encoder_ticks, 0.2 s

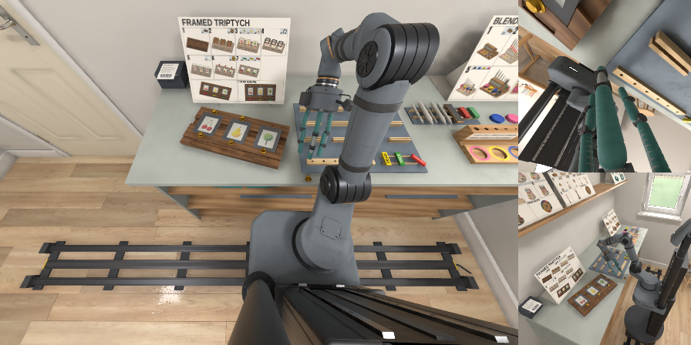R joints 22 -28 16 106 -31 120 -112, 345 7 73, -64 11 -76, 73 -23 -64, 60. Torso joints 549. Base. Camera 4 171 564, 47 1 -89, 3 -100 0
2298,1731,2232,3253,1698,3408,778,60,549,0,0,2048

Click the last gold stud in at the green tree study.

2316,1719,2240,3332,1735,3342,743,60,549,0,0,2048
